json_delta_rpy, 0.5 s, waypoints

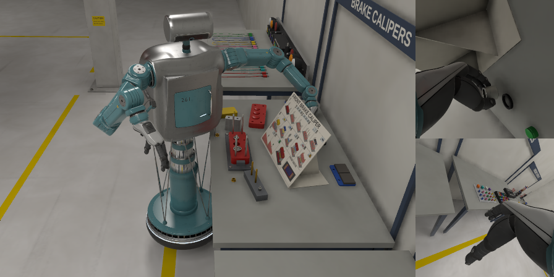R 584 -386 318, 0 0 -100, 98 18 0, 96, tips 15 -12 123, 21 106 124, 4 106 125. L 433 566 57, 65 23 -72, -34 94 0, 28, tips 15 -24 124, 24 -66 126, 7 -68 125. Base. Camera 1601 -780 1074, -73 43 -53, 50 87 1

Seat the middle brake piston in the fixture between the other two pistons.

{"right": {"position": {"x": -0.2, "y": 0.0, "z": -0.2}, "thumb": {"thumb_x": 0.0, "thumb_y": 0.1, "thumb_z": 0.0}}, "left": {"position": {"x": -79.5, "y": -25.3, "z": 3.2}, "rotation": {"roll": 0.0, "pitch": 0.0, "yaw": -7.7}, "grip": 0.14, "thumb": {"thumb_x": 3.0, "thumb_y": -12.0, "thumb_z": -2.0}, "index": {"index_x": -1.2, "index_y": 7.7, "index_z": -2.0}, "middle": {"middle_x": -0.3, "middle_y": 4.7, "middle_z": -1.5}}, "base": {"forward": -0.3, "left": -0.1, "turn_left": 0.0}}
